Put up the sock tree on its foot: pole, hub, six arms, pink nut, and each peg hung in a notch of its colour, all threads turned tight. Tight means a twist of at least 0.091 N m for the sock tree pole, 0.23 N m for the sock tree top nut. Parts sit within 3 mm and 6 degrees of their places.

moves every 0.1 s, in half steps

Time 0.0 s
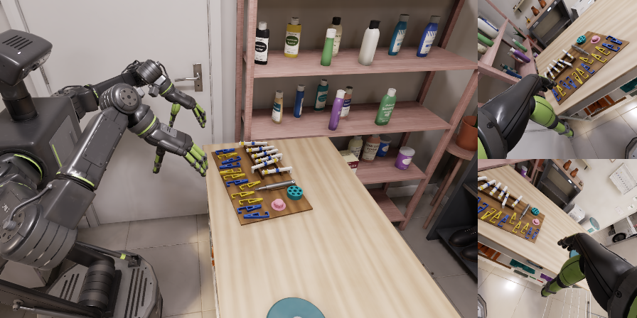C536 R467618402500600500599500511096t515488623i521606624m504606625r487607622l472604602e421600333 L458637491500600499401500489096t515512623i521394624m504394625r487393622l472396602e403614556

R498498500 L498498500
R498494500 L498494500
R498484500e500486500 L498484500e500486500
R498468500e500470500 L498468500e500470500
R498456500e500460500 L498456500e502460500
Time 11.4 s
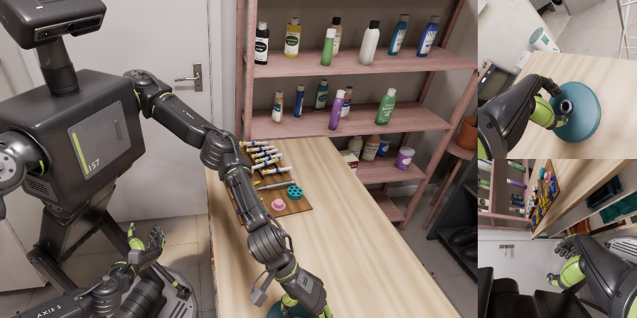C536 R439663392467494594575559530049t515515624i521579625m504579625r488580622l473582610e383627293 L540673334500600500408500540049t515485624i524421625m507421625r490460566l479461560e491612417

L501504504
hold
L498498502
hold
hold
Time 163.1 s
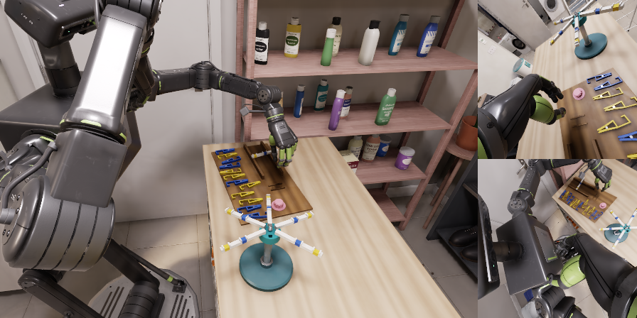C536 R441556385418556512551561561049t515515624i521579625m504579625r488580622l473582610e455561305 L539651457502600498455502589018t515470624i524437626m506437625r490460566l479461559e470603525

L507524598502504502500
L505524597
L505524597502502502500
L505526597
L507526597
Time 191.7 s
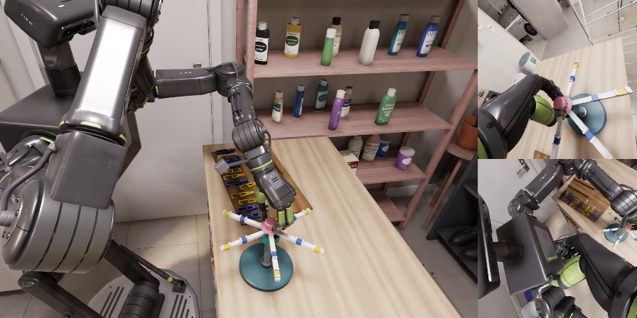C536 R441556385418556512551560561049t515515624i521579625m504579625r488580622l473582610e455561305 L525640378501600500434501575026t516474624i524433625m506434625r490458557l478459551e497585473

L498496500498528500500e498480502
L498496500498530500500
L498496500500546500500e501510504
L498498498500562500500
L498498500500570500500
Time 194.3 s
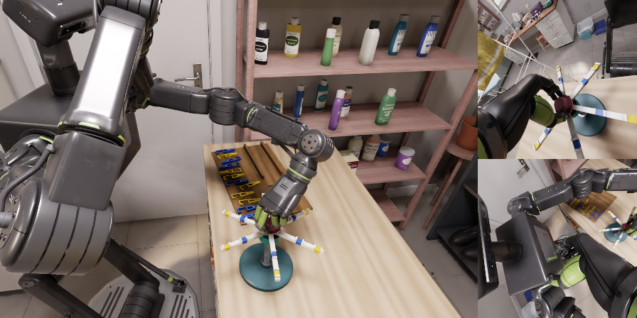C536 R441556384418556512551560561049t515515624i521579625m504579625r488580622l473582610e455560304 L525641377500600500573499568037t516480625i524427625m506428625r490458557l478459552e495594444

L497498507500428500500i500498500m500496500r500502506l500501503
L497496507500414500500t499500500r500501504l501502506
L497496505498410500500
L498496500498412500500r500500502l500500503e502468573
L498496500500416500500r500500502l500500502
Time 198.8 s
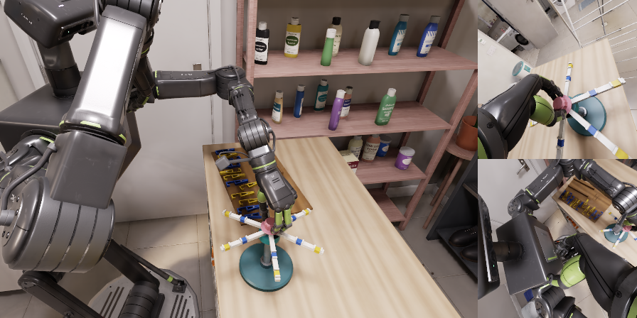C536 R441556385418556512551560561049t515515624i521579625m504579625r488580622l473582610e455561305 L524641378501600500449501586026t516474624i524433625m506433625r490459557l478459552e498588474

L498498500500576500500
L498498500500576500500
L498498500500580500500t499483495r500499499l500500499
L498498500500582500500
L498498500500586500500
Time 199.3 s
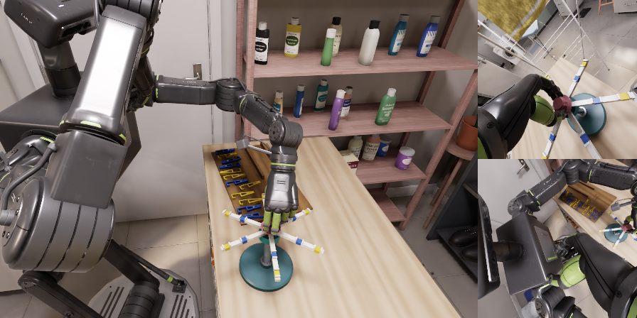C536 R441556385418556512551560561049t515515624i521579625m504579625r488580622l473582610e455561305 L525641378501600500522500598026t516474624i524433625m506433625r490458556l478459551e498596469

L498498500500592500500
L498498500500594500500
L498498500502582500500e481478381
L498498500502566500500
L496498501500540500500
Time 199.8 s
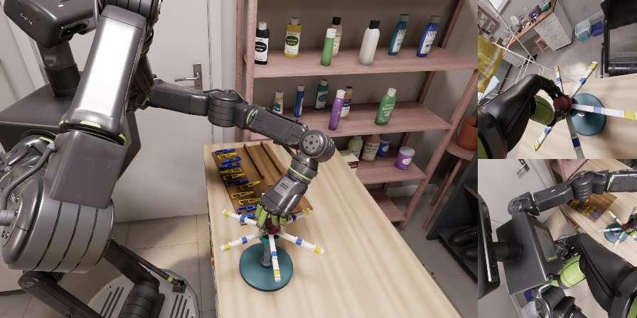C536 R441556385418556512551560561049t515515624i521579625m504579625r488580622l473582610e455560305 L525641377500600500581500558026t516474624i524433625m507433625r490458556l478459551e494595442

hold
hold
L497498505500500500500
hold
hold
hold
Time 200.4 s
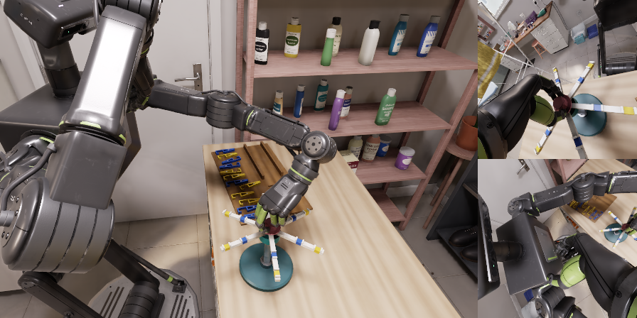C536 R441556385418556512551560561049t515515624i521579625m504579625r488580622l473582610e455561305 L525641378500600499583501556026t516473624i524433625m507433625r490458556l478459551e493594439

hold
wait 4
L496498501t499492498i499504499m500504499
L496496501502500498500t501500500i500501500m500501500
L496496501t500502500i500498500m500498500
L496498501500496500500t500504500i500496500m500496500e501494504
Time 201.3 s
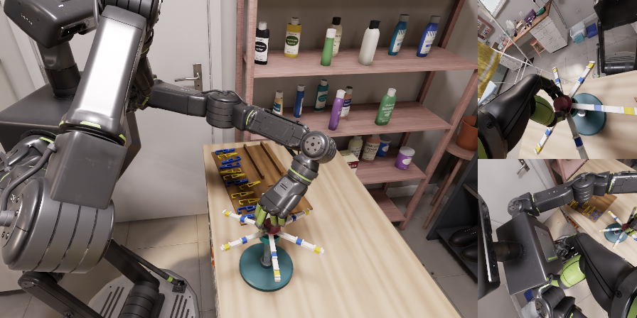C536 R441556385418556512551560561049t515515624i521579625m504579625r488580622l473582610e455561305 L525641377501600500583499556028t517475624i525432625m507432625r490458556l478459551e493594439

L496498501500474500500t499504500i500495500m500495500e515498544
L496498503500450500500m500496500
L497498507500430500500
L497498507498414500500r500501502l500501501
L497496505498408498500r500503503
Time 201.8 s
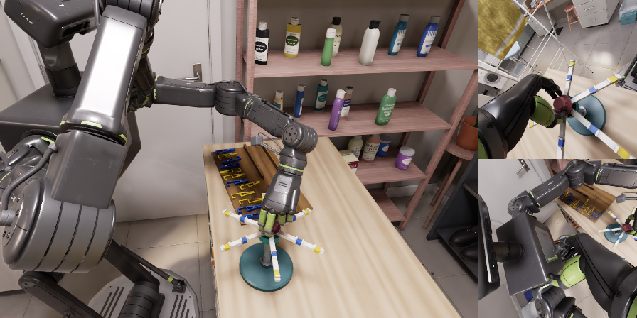C536 R441556385418556512551560561049t515515624i521579625m504579625r488580622l473582610e455560305 L525641377501600501536499593037t516479624i525427625m507426625r490458557l478459551e498595461

L496496503498412498500i499499500r500502506l501502505
L498496500498416500500l501501505
L498498498498420500500r500500503l501501503
L498498500498422500500t499501500r500500502l500500502
L496498503498424500500r500500502l500500502e499484506
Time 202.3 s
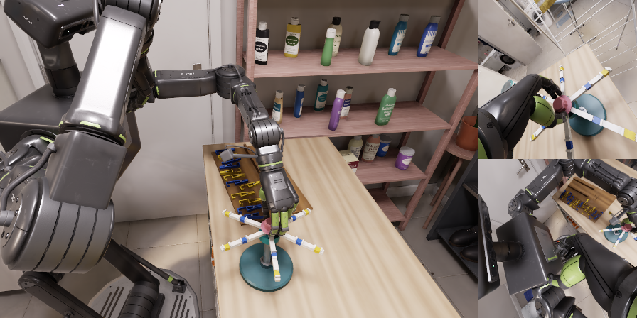C536 R441556385418556512551560561049t515515624i521579625m504579625r488580622l473582610e455561305 L524641377501600500461500592038t515480624i524426625m507427625r490460563l478461556e497587475

L498498502498420500500e502520491
L500496502498412500500r500500502
L500496502498406500500r500500502l500500502
L498498500500398500500
L498498500500392500500
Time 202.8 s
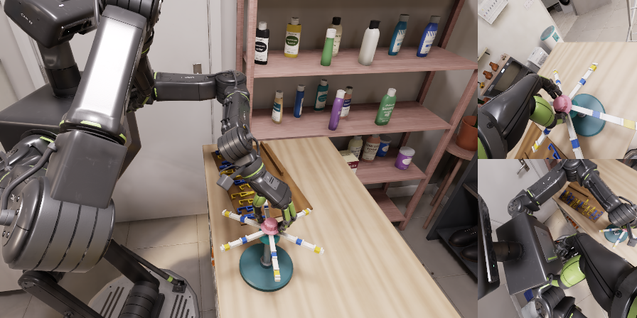C536 R441556385418556512551560561049t515515624i521579625m504579625r488580622l473582610e455561305 L524641377501600499404501528039t515480624i524426625m507427625r490460565l478461559e498589466

L498496500500390500500l501500501e491496404
L498498502500390502500
L498498502502390502500
L496500503502398502500e473508401
Re500502500 L494500503502412502500e470492418
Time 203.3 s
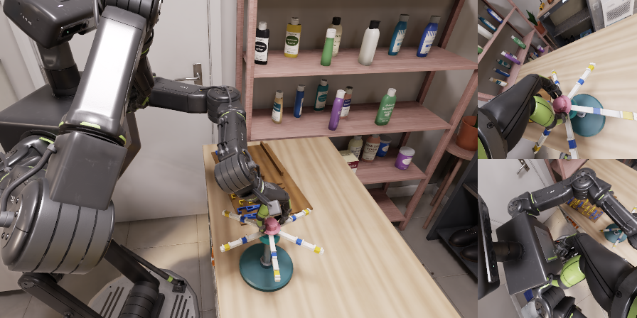C536 R441556384418556512551560561049t515515624i521579625m504579625r488580622l473582610e455561305 L525641377501600499419500441039t515480624i524426625m507427625r490460566l479461560e493590440

L497496505500438500500
L497496505500472500500
hold
hold
hold
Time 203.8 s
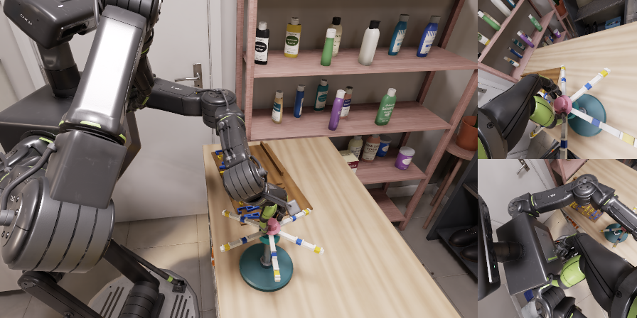C536 R441556385418556512551560561049t515515624i521579625m504579625r488580622l473582610e455560305 L525640378501600499439500421039t515480624i524426625m507427625r490460566l479461560e491589433

hold
Lt500495500i500505500m500505500
L498498500500502500500
Li500505500m500505500
Lt500496500i500505500m500505500
Lt500501500i500505500m499500500
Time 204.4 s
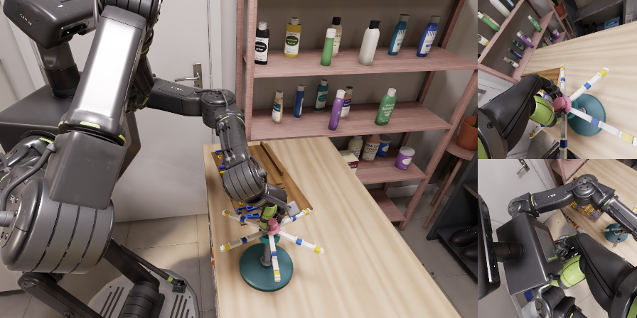C536 R441556385418556512551560561049t515515624i521579625m504579625r488580622l473582610e455560305 L525641377501600500438501422030t515476624i524432626m507432625r490460566l479461560e490589433

L496498503500506500500t500499500i500501500m500501500
L496498503500532500500t501493499i500502499m500503499r500500499l500500499
L498498502500560500500t501485497i499505498m500507498r500500497l500500497e520484551
L498498502498582500500t501483495i499509497m500508497
L498496502498596500500r500500497l501500497
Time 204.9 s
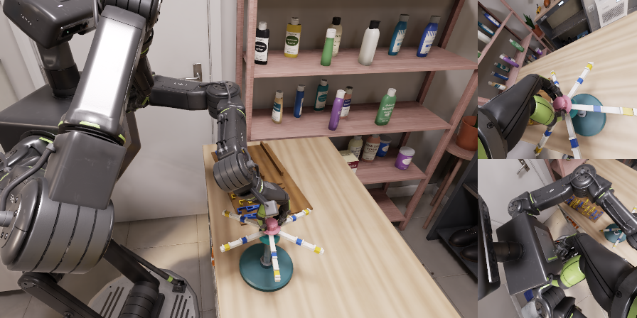C536 R441556385418556512551560561049t515515624i521579625m504579625r488580622l473582610e455560305 L525641377501600499412500453026t516474624i524433625m506433625r490460563l479461557e494587443

L498496500500602500500t500484496i499510498m500509497r500500497l501499498e520490592
L498496500500604498500l501499498
L498496500500604500500r500500497l500500498e509500588
L498496500500604500500t500483496r500500497l500500498
L498498500498600500500e499504569
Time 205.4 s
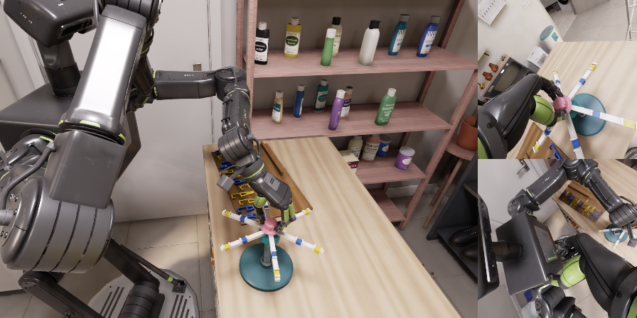C536 R441556385418556512551560561049t515515624i521579625m504579625r488580622l473582610e455560305 L525641377500600500412500548026t516475624i524434625m506434625r491460559l479460554e498586467

L496498501498594500500t500482495m500507497r499499498l500499498e497480545
L496496501500584500500e496470523
L498496498500576500500
L498498498498574500500t500483495r500499499l500499498
L498498500498574500500
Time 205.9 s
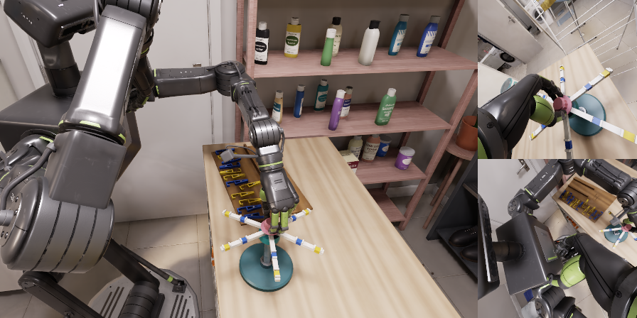C536 R441556385418556512551560561049t515515624i521579625m504579625r488580622l473582610e455560305 L524641377500600500472500596026t515475624i524434625m506434625r490459557l478459552e497586474

L498498500500576500500
L498498500500580498500i499508498r500499499
L498498500500588498500e502526426
L498498500500596500500
L498498500500590500500
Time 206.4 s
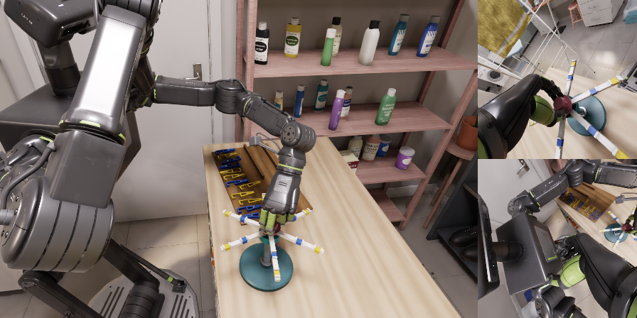C536 R441556385418556512551560561049t515515624i521579625m504579625r488580622l473582610e455560305 L525641377500600500549500587026t516475624i525434626m507434625r490458556l478458551e497595459

L496498501500576500500
L496498501502544500500
L496498501502516500500
hold
hold
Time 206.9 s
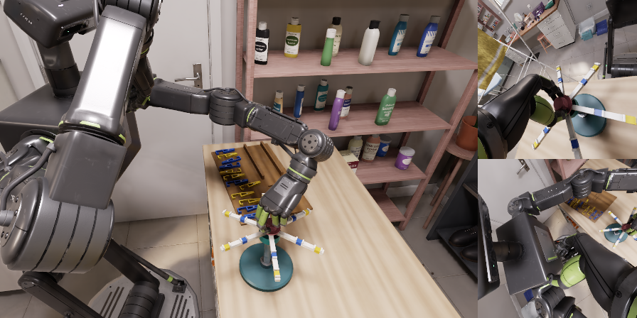C536 R441556385418556512551560561049t515515624i521579625m504579625r488580622l473582610e455560305 L525641377500600499576501565026t517475624i525434626m507434625r490458556l478458551e495594444

Lt499487497i498506498m500505498r500499500
Lt499496499i499502499m500502499
L496498501502498498500t500501500i500499500m500499500r500501500
L496498503502494498500t500503500i501497500m500497500r500501500
L496498503502470500500t500504500i500495500m500495500
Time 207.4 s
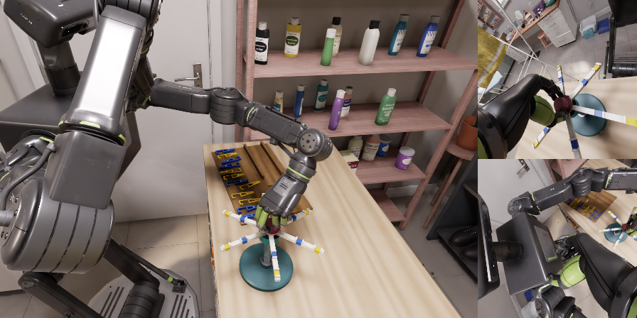C536 R441556385418556512551560561049t515515624i521579625m504579625r488580622l473582610e455560305 L525641377500600500573500568031t517478624i525431625m507432625r490458556l478458551e495594446

L496498503502444500500t499505500i500493500m500494500r500500503l500501503e515500579
L497498505500422500500t498504500i499495500r500501503
L497496507500408500500t498502500i499498500r500501507l501502506
L497496505500410500500t499499500l500501503e503472577
L496496501498416498500e499448555
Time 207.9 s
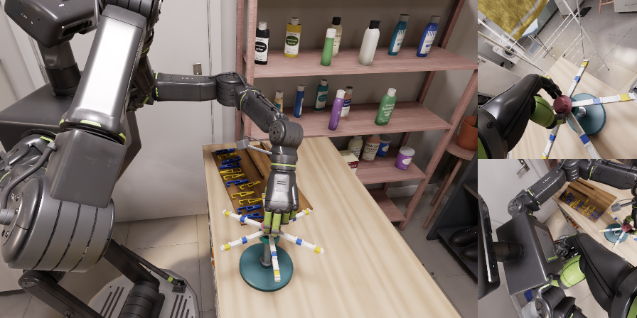C536 R441556385418556512551560561049t515515624i521579625m504579625r488580622l473582610e455560305 L525641377500600501505499600040t515481624i524426625m507427625r490460563l478460556e498591469

L496498501498422498500r500500502l500500502
L498498500498428500500r500500502
L498496500498430500500
L496498501498428502500r500500502l500500502e499484494
L498498500498424502500e504524489
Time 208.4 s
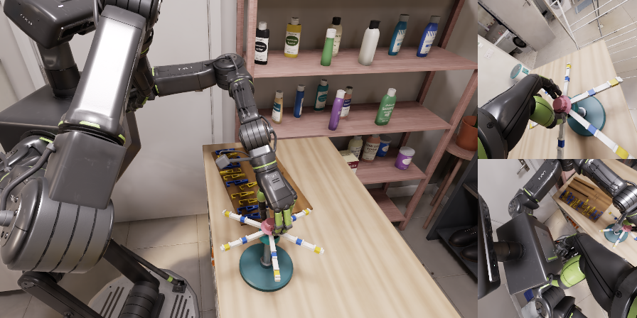C536 R441556385418556512551560561049t515515624i521579625m504579625r488580622l473582610e455560305 L524641377500600500440500580039t515480624i524426625m507427625r490460566l478460558e497579473

L500498502500420500500
L500498502500410500500
L498494500500404500500
L498496500500400500500
L498498502500400500500
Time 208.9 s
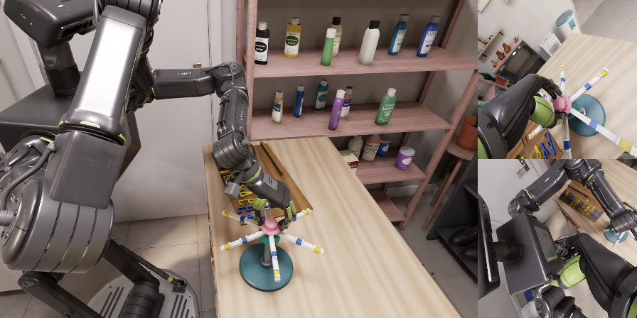C536 R441556385418556512551560561049t515515624i521579625m504579625r488580622l473582610e455560305 L525641377500600498400501505039t515480624i524426625m507427625r490460566l478460559e497581459

L498498502502400500500e487522411
L498498502502398500500
L496500503500398502500
L495500505500402502500
L495500505502416502500e467516423
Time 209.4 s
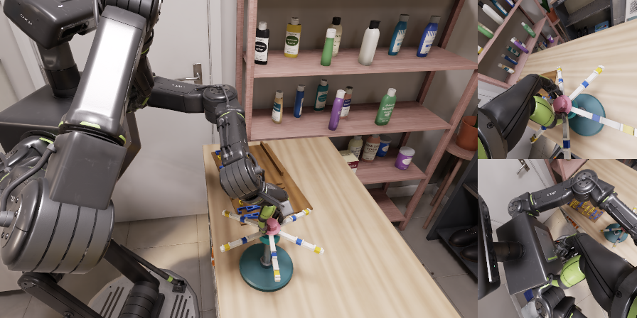C536 R441556384418556512551560561049t515515624i521579625m504579625r488580622l473582610e455560305 L525641377501600499437500423039t515480624i524426625m507427625r490460566l478460559e492587435

L496498503502434500500
L496498503500462500500
hold
hold
hold
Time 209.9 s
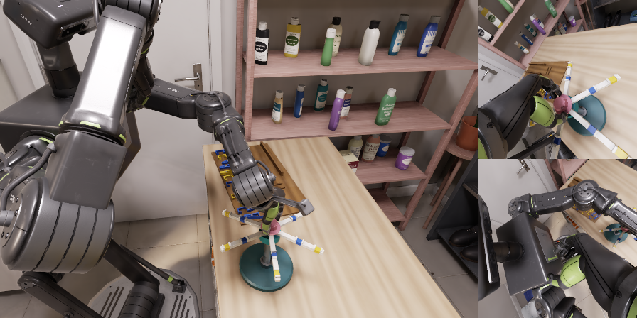C536 R441556385418556512551560561049t515515624i521579625m504579625r488580622l473582610e455560305 L524641378501600500457500410039t515480624i524426625m507427625r490460566l478460559e488589427

hold
L498498502
hold
L499496504
hold
hold
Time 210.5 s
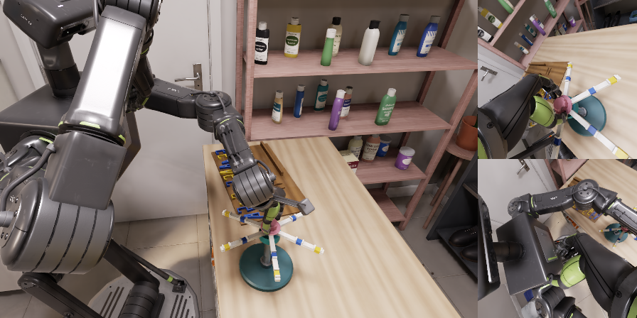C536 R441556385418556512551560561049t515515624i521579625m504579625r488580622l473582610e455560305 L525641378501600500457500410039t515480624i524426625m507427625r490460566l478460559e488589427

Lt500499500i500501500
L498500502t500495500i500505500m500504500
L498500502500502498500
Lt500495500i500505500m500504500
Lt500496500i500505500m500504500
Lt500501500i500505500m500504500
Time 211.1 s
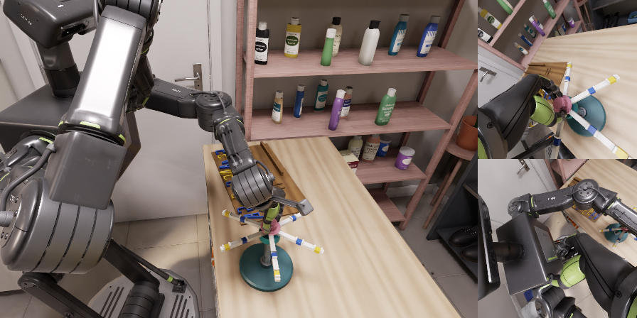C536 R441556385418556512551560561049t515515624i521579625m504579625r488580622l473582610e455560305 L525641378502600500456500410029t515476625i524432626m507431625r490460566l478460559e488589428

L498498502498506500500i500503500m500504500
L496498503500530500500t500493498i500502499m499501499r500500499
L496498501500558500500t501485496i499505498m499503498r500500497l501500498
L498498500500580500500t501481495i499508497m499506497e527476566
L498496502500594500500i499510497m500508497r500500497l501499497
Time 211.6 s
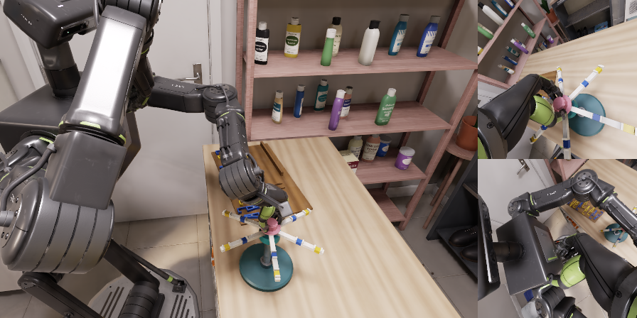C536 R441556385418556512551560561049t515515624i521579625m504579625r488580622l473582610e455560305 L525641377501600499430500428027t516474624i524433625m506432625r490460564l479460558e492586437

L498496502500600500500t500485497r500500497e528502590
L500496502500602500500l500500498
L498496502500602500500t500484496m500507498r500500497l500500498
L498496500500602498500
L498498500498602500500i498508498r499500497l500499498e504506585
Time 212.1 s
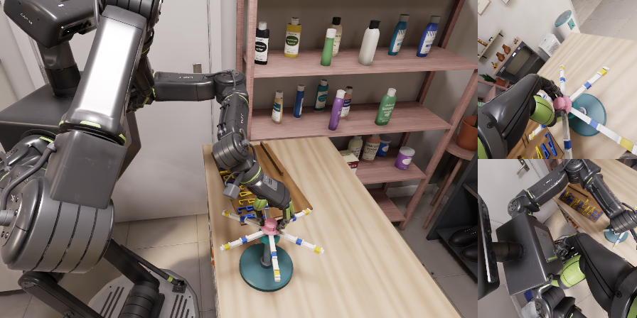C536 R441556385418556512551560561049t515515624i521579625m504579625r488580622l473582610e455560305 L525641377501600500403501526026t515475624i524434625m506433625r491460560l479460554e498587462

L498498502500600500500
L498498502500592500500t501484496r500499497l500499498
L498498500498582500500
L498498500498578500500
L498498500500576500500r500499499l500500499
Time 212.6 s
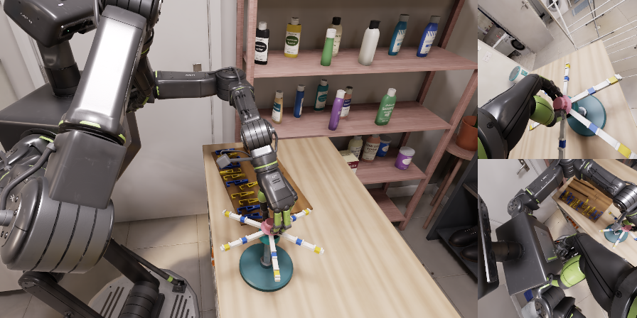C536 R441556385418556512551560561049t515515624i521579625m504579625r488580622l473582610e455560305 L524641377501600499456501590026t515474624i523434625m506433625r490459557l478458552e497590475

L498498500500576500500
L498498500500578500500
L498498500500582500500r499498499
L498498500500588498500
L498498502500594498500
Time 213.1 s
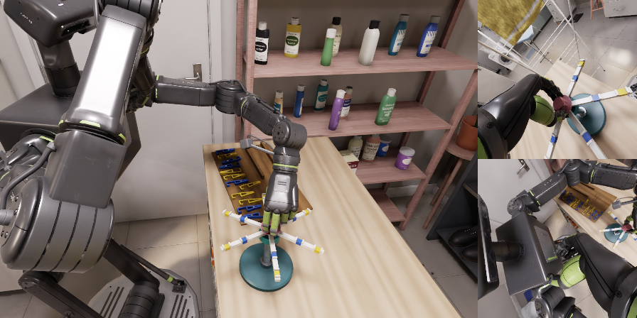C536 R441556385418556512551560561049t515515624i521579625m504579625r488580622l473582610e455560305 L525641377500600500521500598026t516474624i523433625m506433625r490457556l478459551e497598465

L498498502500592500500
L496500501502580500500e483474389
L496500501502566498500
L496498503500540498500
L496498503500516500500
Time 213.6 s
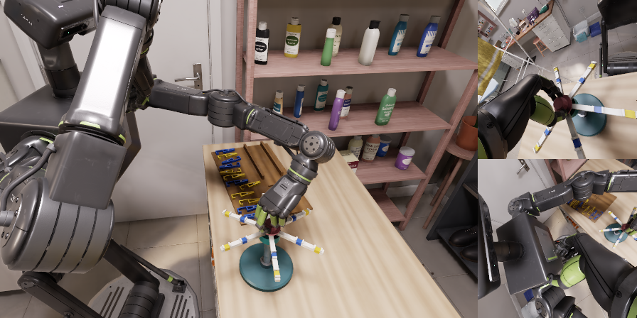C536 R441556384418556512551560561049t515515624i521579625m504579625r488580622l473582610e455561305 L525641377500600499582500558026t516474624i523433625m506434625r490457556l478458551e494594441

L496498503502504500500
hold
Lt498487497i499507498m500505498
Lt499495499i500503499m500502499
L496498503504498497500t500501500i500499500m500499500
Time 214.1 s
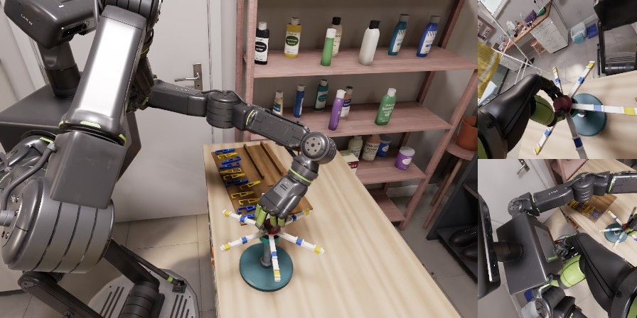C536 R441556385418556512551560561049t515515624i521579625m504579625r488580622l473582610e455561305 L525641377500600500583500556026t516475624i523433625m506433625r490457556l478458551e493594439

Lt500503500i500497500m500497500
L497498505502496500500t500504500i500495500m500495500
L497498505500476500500t500504500
L497498505500450500500t500502500i500497500m500497500e521508586
L497498507500426498500i500498500m500498500r500501502l501501502
